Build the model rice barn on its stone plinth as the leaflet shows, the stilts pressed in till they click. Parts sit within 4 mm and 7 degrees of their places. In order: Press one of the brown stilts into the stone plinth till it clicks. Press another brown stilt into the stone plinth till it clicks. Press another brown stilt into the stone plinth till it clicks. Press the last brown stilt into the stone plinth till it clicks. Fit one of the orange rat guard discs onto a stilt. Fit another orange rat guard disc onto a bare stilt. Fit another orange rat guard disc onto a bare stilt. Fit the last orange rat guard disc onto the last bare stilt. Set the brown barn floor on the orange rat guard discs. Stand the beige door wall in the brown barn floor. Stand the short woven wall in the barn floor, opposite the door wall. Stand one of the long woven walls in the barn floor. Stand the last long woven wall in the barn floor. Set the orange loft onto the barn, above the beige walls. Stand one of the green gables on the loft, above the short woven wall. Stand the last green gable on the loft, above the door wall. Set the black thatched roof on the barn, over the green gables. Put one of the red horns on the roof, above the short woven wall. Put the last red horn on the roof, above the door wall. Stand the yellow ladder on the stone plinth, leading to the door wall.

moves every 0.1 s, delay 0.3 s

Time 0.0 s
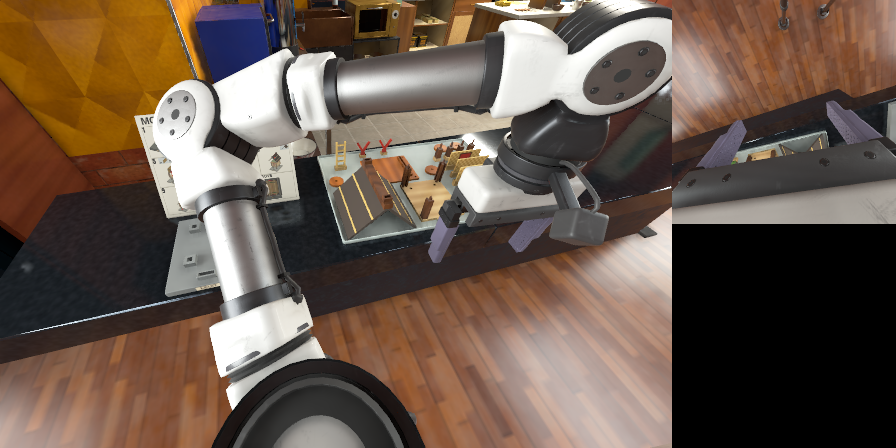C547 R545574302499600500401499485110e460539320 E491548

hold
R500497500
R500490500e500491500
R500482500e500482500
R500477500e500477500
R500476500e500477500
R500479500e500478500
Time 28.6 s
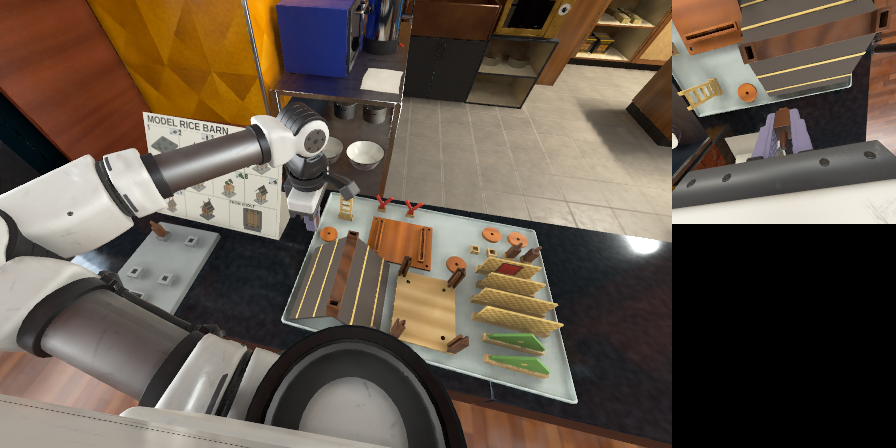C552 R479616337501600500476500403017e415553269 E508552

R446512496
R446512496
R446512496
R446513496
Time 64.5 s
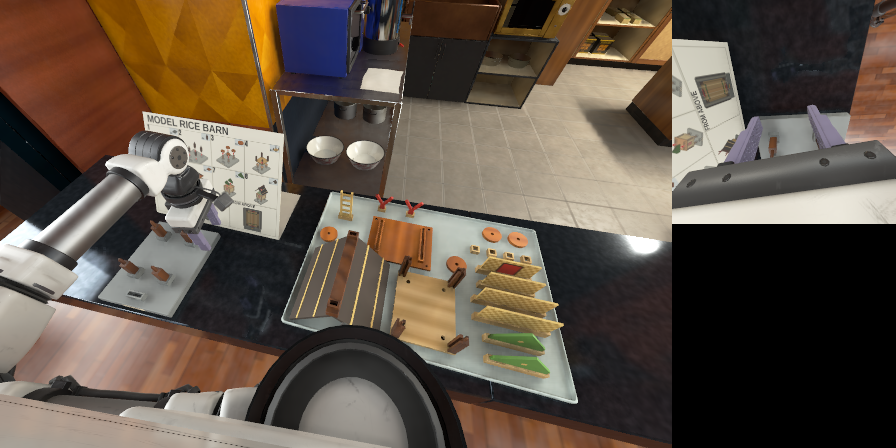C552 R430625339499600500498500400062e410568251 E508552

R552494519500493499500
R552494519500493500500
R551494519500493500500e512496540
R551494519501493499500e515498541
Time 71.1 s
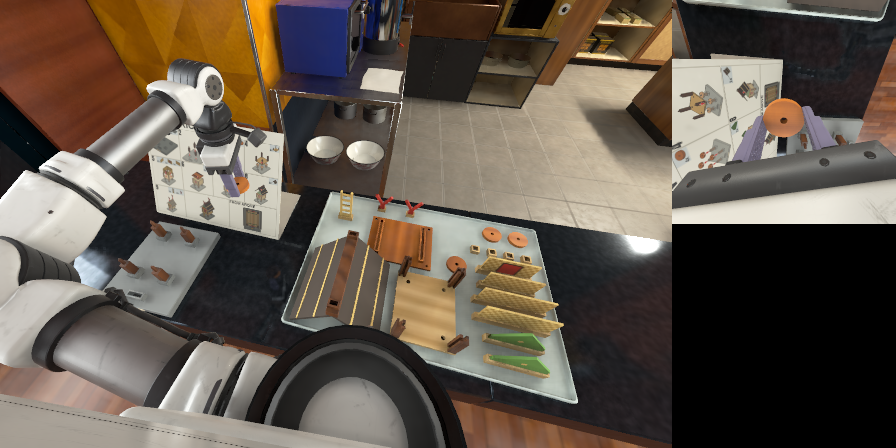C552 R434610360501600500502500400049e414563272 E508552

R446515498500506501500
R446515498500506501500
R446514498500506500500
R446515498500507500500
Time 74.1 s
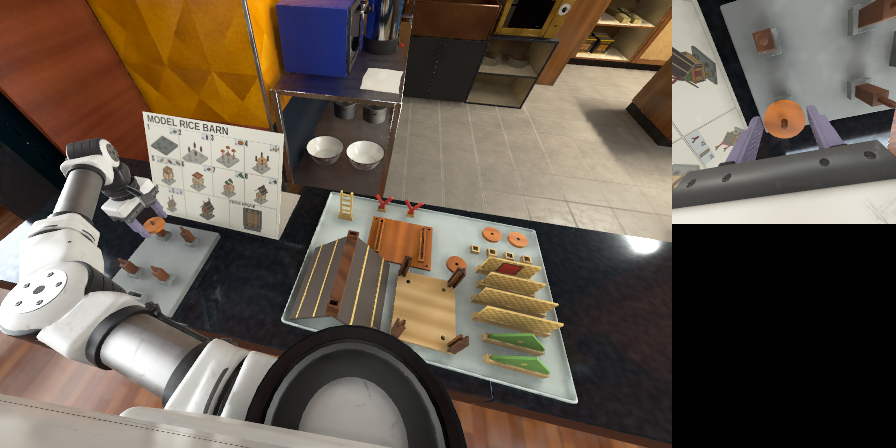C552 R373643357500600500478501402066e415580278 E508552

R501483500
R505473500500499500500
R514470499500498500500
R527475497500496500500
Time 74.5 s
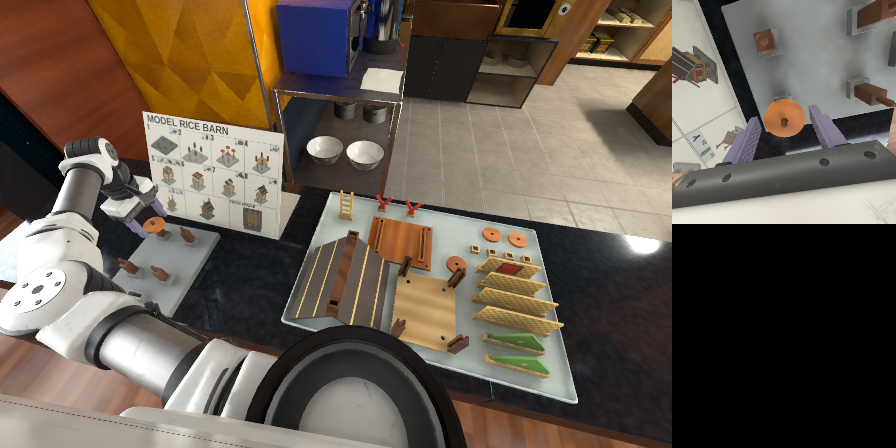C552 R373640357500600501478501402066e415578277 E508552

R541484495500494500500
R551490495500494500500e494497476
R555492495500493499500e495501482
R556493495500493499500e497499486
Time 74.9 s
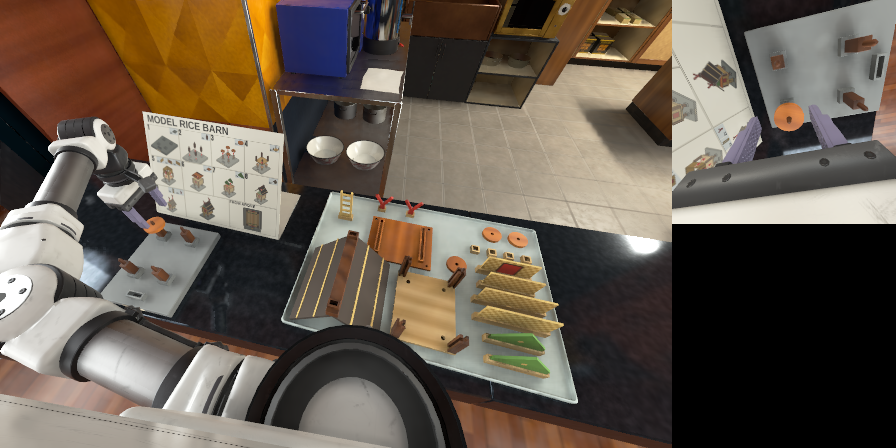C552 R384630356500600501484501401066e413573271 E508552

R556494495500493499500
R556496494500492499500
R556493495500492499500
R557494494500492499500
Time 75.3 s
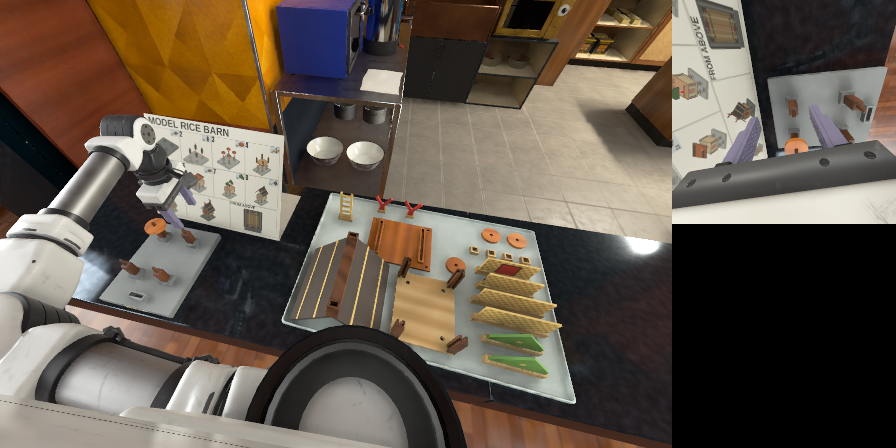C552 R408627354500600501494501400066e411572264 E508552

R557494495500493499500
R556494495500493500500
R556494495500493500500
R557494494500492499500
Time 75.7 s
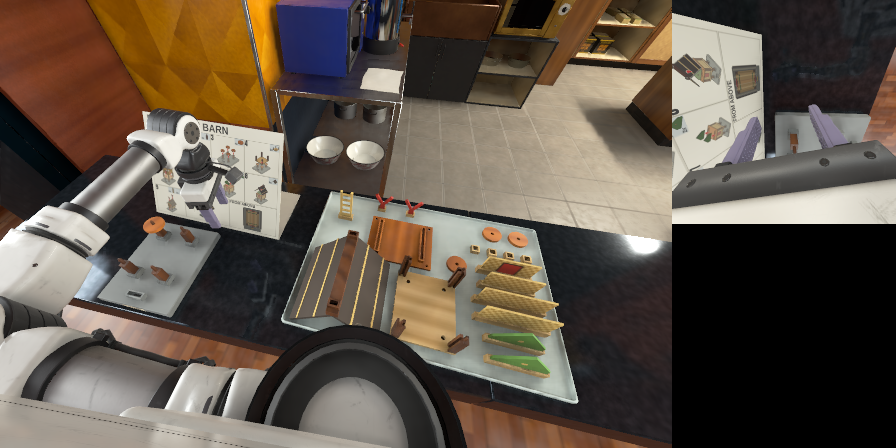C552 R432624351500600501505501400066e411570264 E508552

R556493494500492499500e505498519
R556494495500493499500e506498522
R556495495500493499500
R556497495500493499500
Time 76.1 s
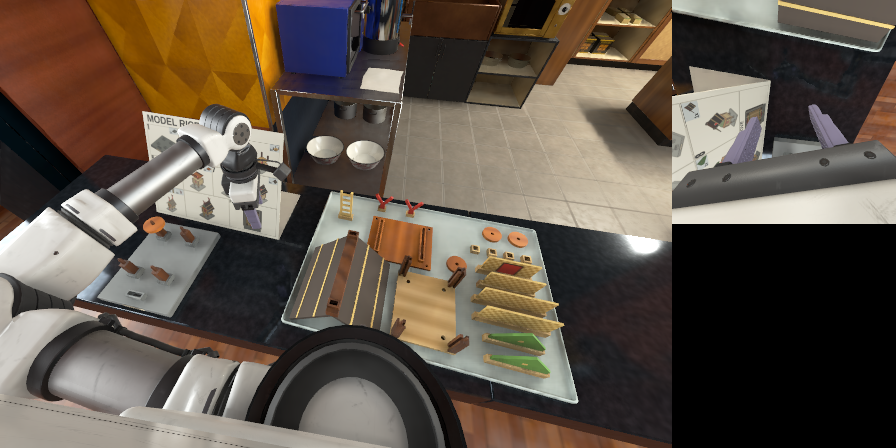C552 R456621349499600501517501401066e413568270 E508552

R557498494499493499500
R557500494499493500500
R556500494500493500500
R556500494500493499500
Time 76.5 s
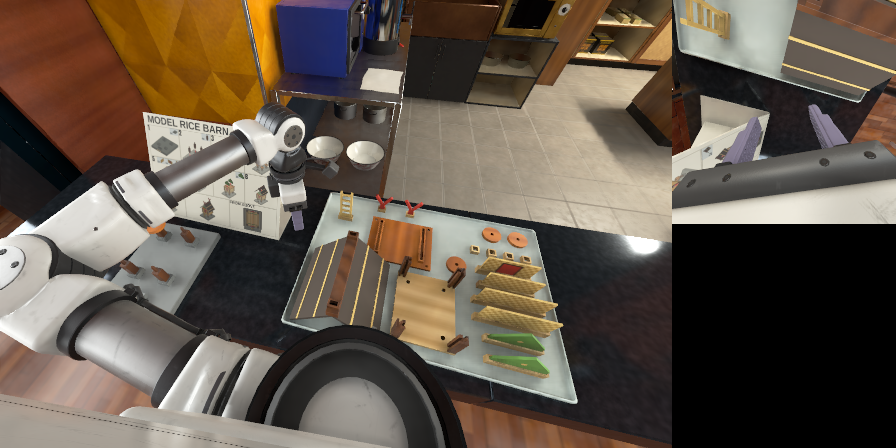C552 R480620347500600500527500404066e417565282 E508552

R556500494500492499500
R556500495500492500500
R556500494500493500500
R557500494500493499500
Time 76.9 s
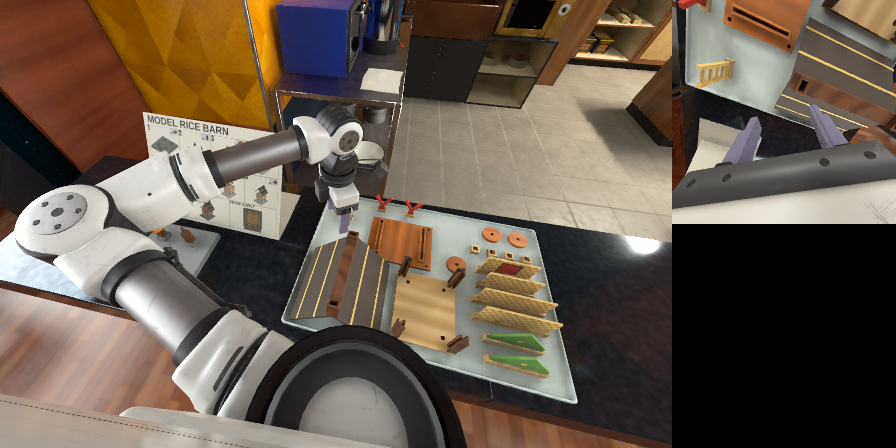C552 R504620344500600500537500407066e427562298 E508552

R557500494500493499500
R556502494500493499500
R554507494500493499500
R554511494500493500500e547505530
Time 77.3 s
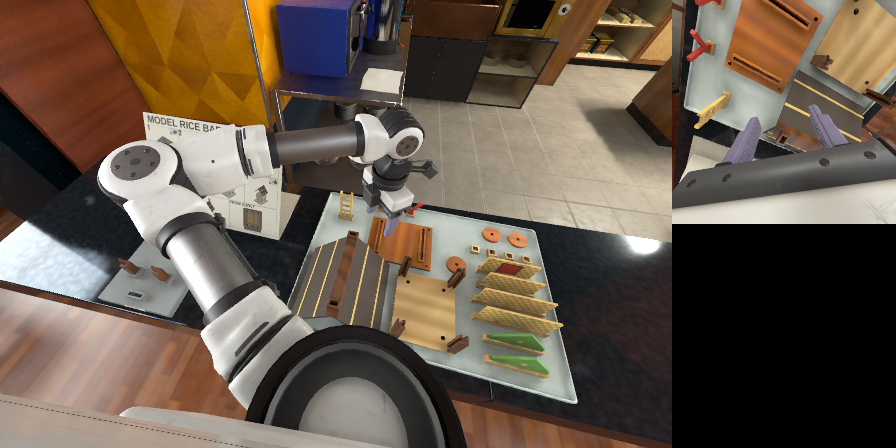C552 R528620342500600500547500412066e443559315 E508552

R554513495501493500500
R554514494501493499500
R554514494500493499500
R552517494500493500500
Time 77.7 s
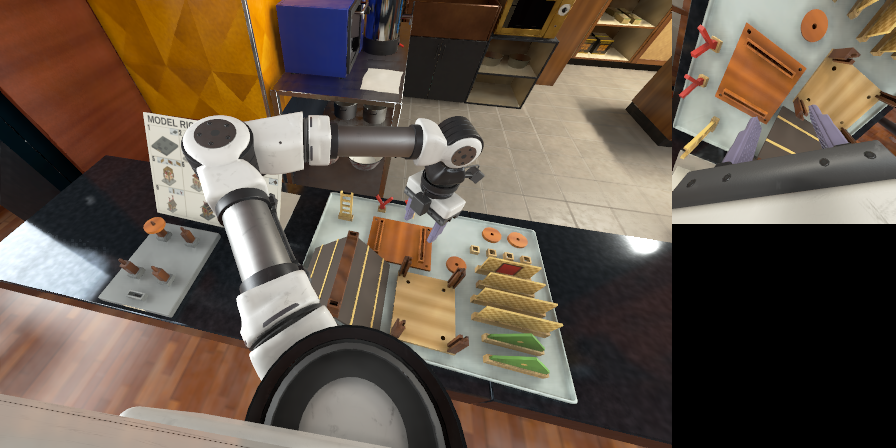C552 R551624339499600500556500417066e463560328 E508552

R548522495500494500500
R538528496500496499500
R524533497500497499500
R512533499
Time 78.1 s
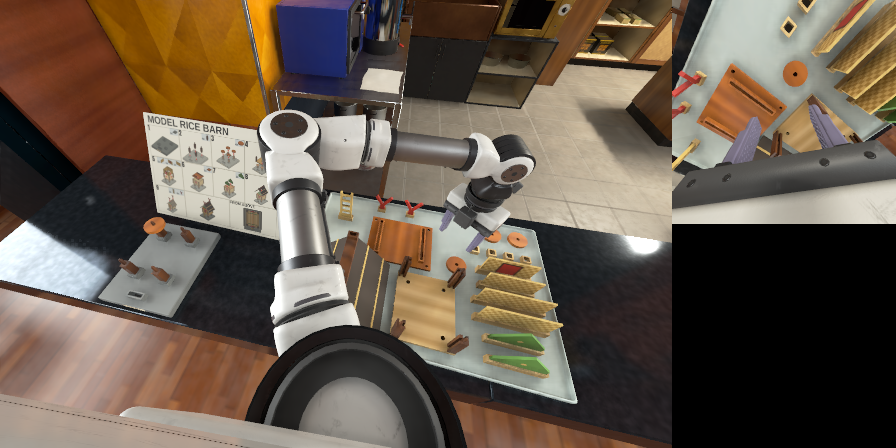C552 R573632337499600500564500423066e485564335 E508552

R504528500
R500519500
R500509500
R500502500
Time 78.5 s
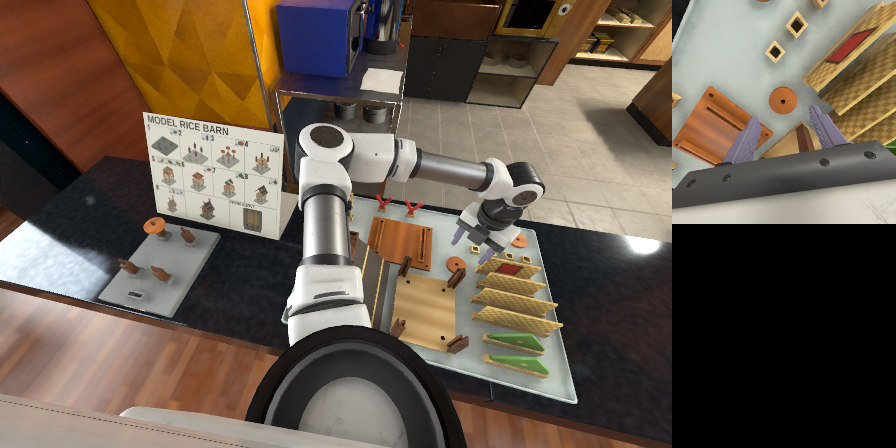C552 R580645336500600499566500425066e492571337 E508552

hold
hold
hold
R497509500
R495518500
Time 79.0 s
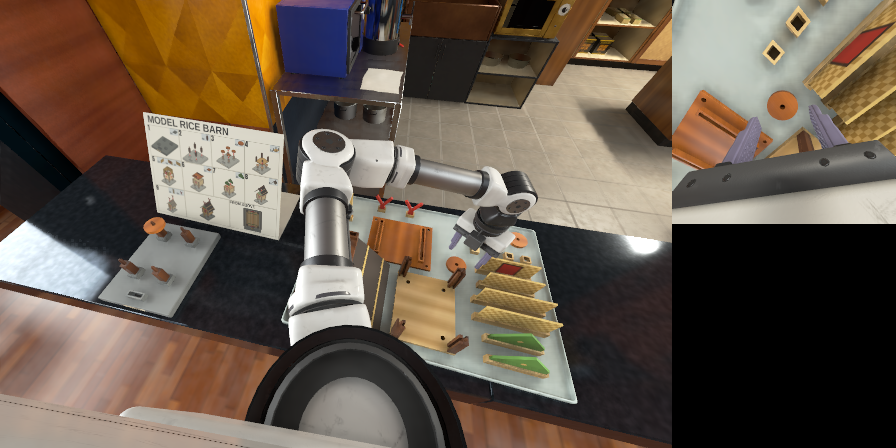C552 R580648336500600500566500425066e492572337 E508552

R497524500
R499524500501500500500
R500520500
R500514500
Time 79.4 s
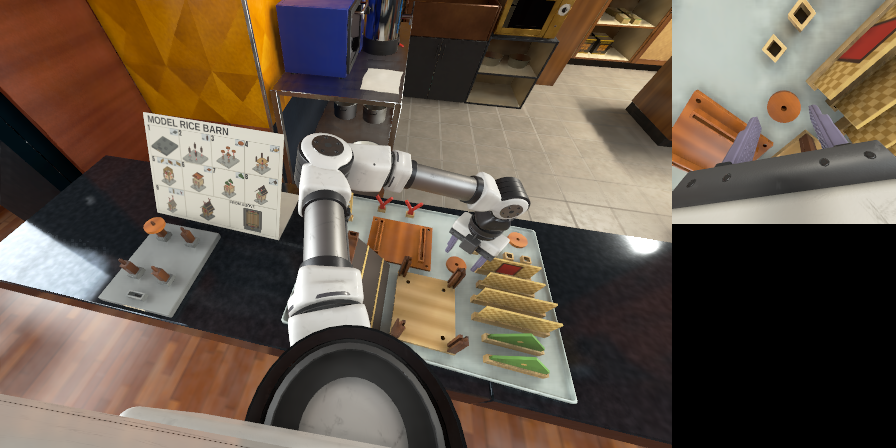C552 R579654336500600499566499425066e492575337 E508552

R500507500
hold
R500500500
R500500500500500500479
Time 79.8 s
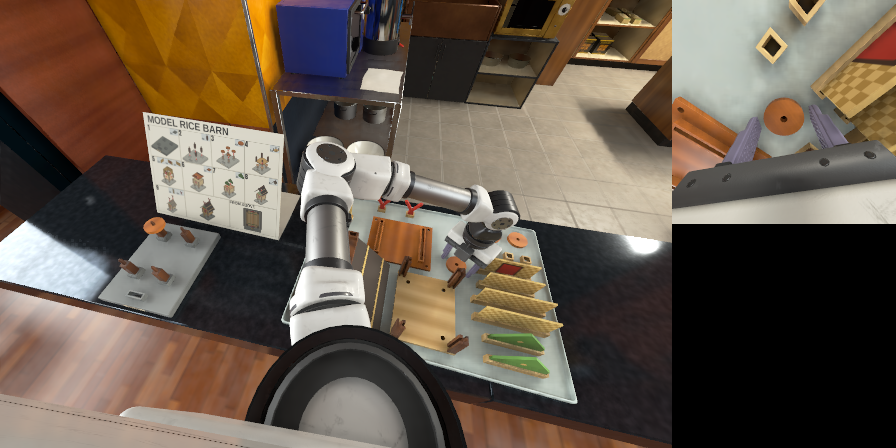C552 R579660336500600500566500425066e492578337 E508552

hold
hold
hold
hold
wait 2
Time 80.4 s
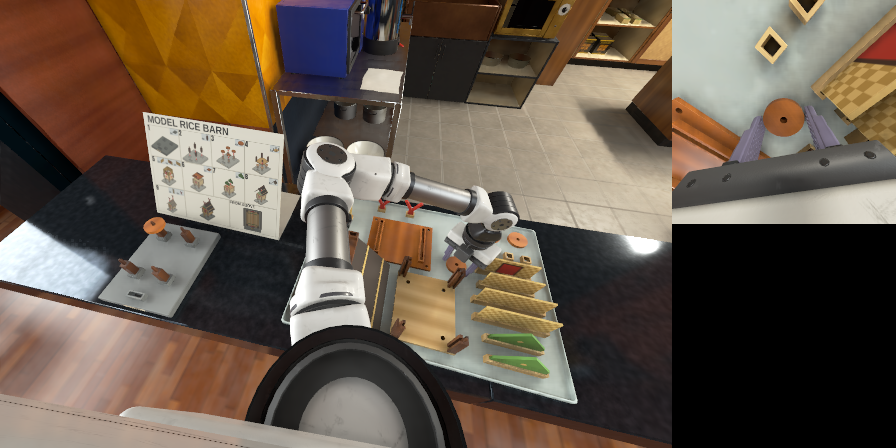C552 R579661336500600500566500425048e493578337 E508552

hold
R500489500
R500478500
R500470500
R500467500
R499466500
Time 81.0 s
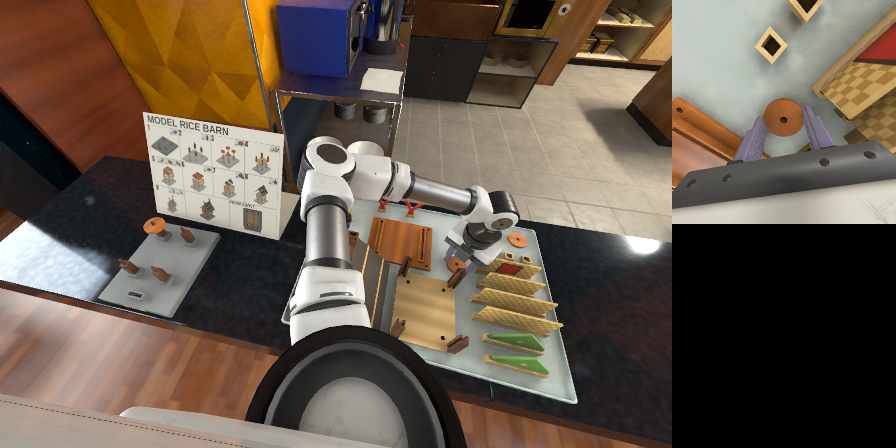C552 R579657336500600500566500425048e492576337 E508552

R497465500
R488464500499499500500e486486497
R477464499499498500500
R465467499500497500500
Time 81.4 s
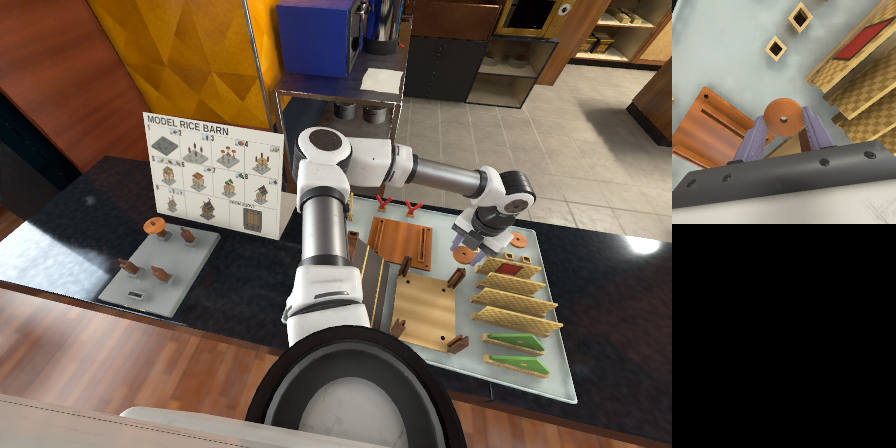C552 R579643336500600501566500425048e490568336 E508552

R456471499500496500500
R451476499500496500500
R449480499499496500500
R448485498499495501500
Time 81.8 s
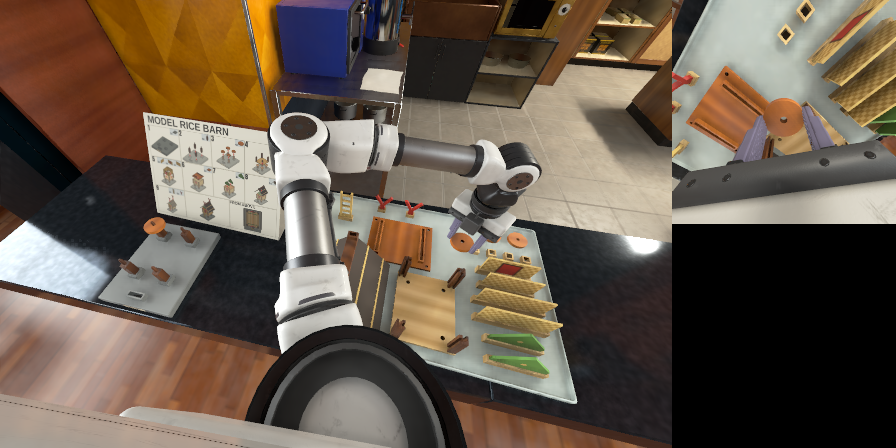C552 R567629336500600501569500427048e475561332 E508552

R447489499500495501500
R446494499500496500500
R445498498499495500500e451504465
R445500498499495500500e454506462
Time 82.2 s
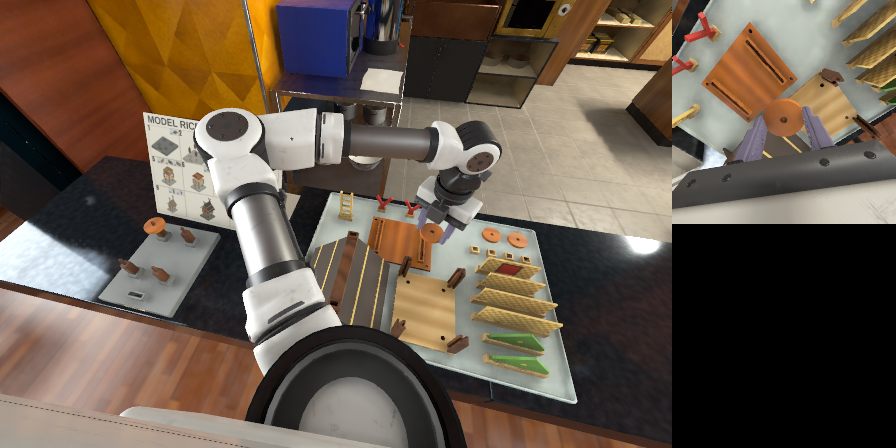C552 R545621335500600500574500432048e454557322 E508552

R445500498500495501500e457504459
R444500498500496501500
R444500498500496500500
R445500499500495500500
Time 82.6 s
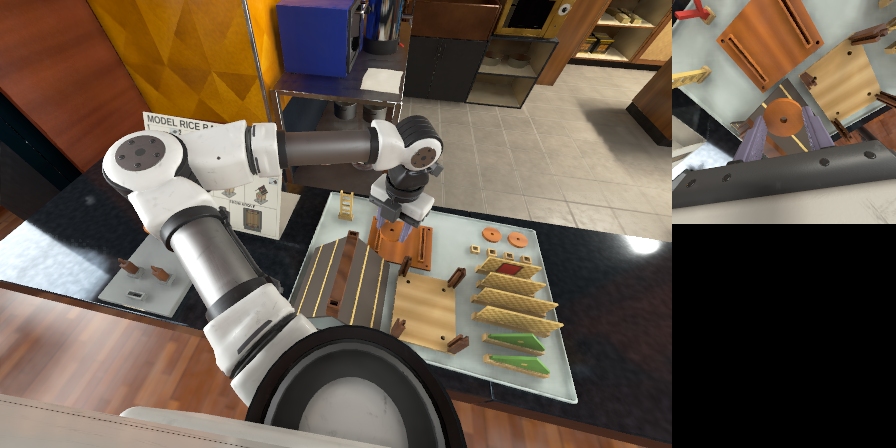C552 R522619334501600500578499438048e433558305 E508552

R445500499500495501500
R445501498500495501500
R444501498500495500500
R444500498500495500500
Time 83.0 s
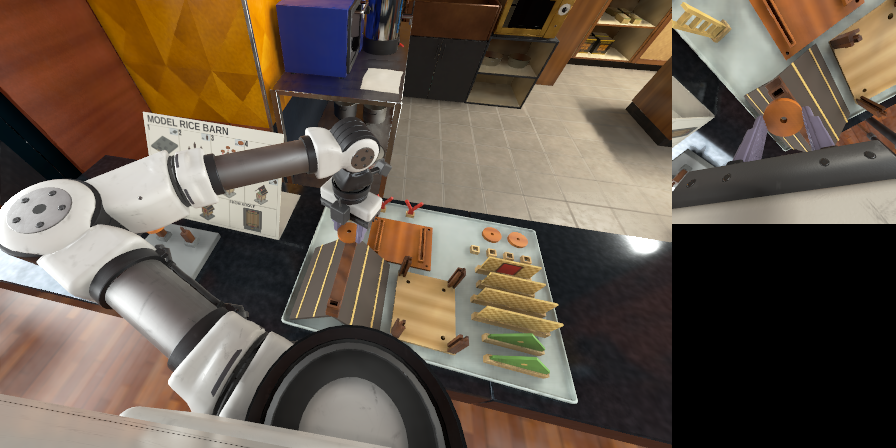C552 R498619333501600501582500443048e419560285 E508552

R445500498500495501500e488508458
R445501498500496501500
R445503498499496500500
R445504498499495500500
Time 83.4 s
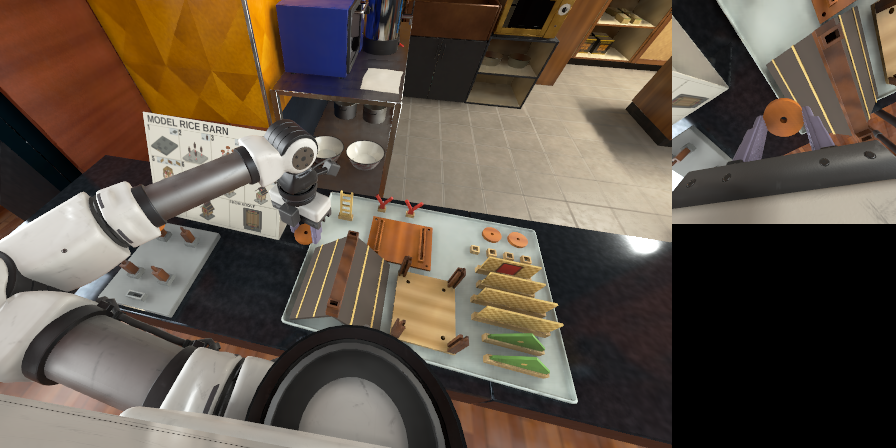C552 R475620332501600501586500449048e412563264 E508552

R445504498500495501500
R445504498501495501500
R445504498500495501500
R445505498500495500500
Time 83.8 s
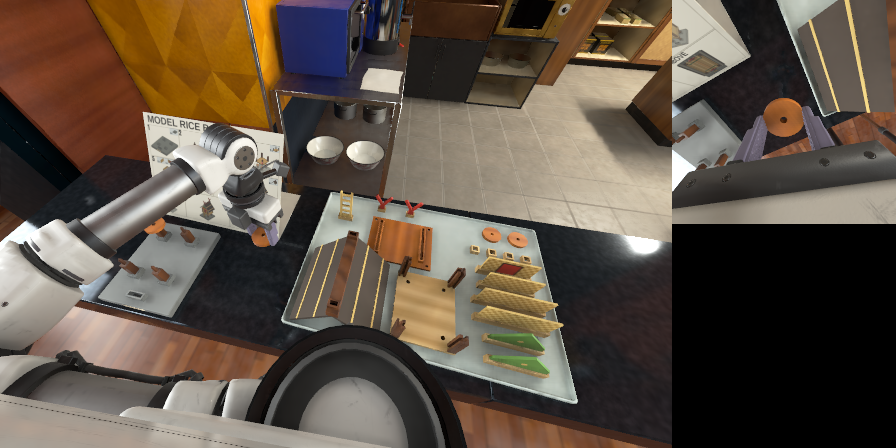C552 R451621332501600500589499455048e410566250 E508552

R445505498500496500500
R445505498500496501500
R445504498500495501500
R445504498500495501500e500506495
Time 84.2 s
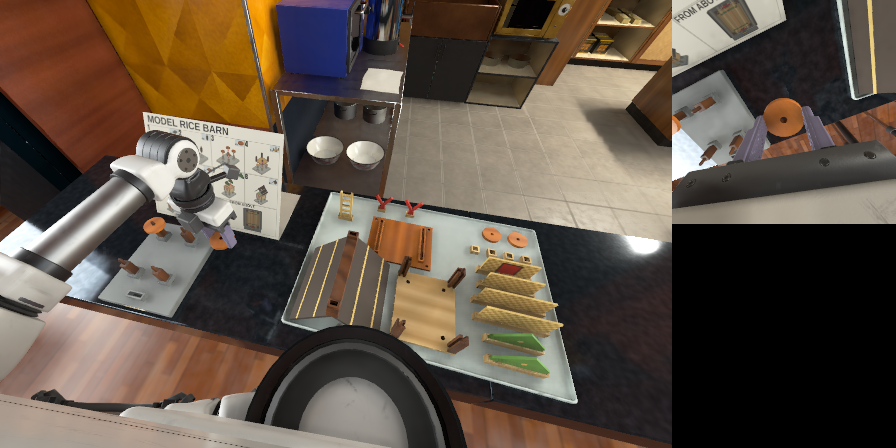C552 R427623331501600501592499462048e410568241 E508552

R445504497500495501500
R446505498500496500500
R446505498500496500500
R446505498500495501500
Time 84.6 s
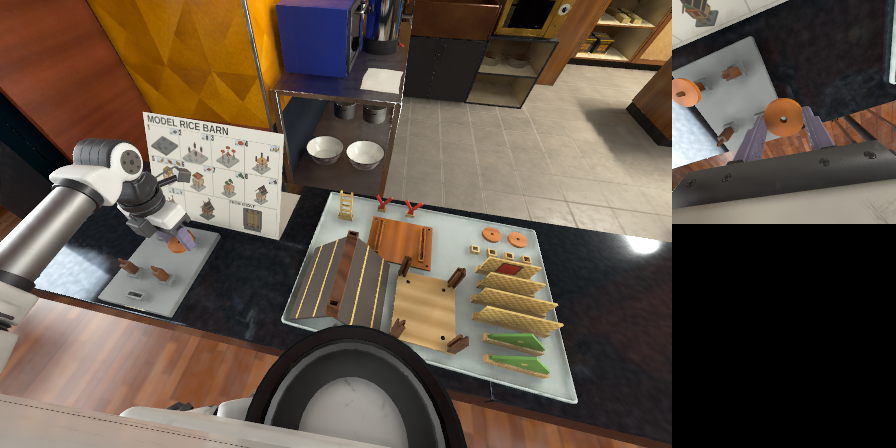C552 R404624330501600501595500468048e410569240 E508552

R447506498500495501500
R454509499500496501500
R463513499500497501500
R477517500
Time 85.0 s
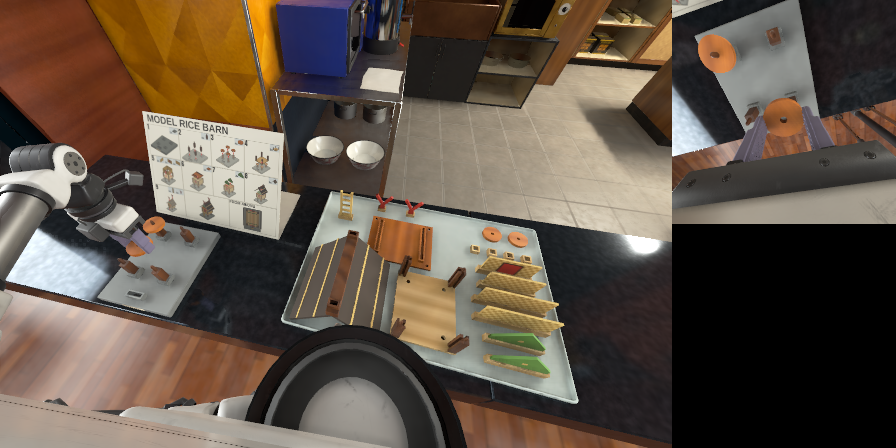C552 R380626329501600501597499475048e410571244 E508552

R489518501
R497512501
hold
hold
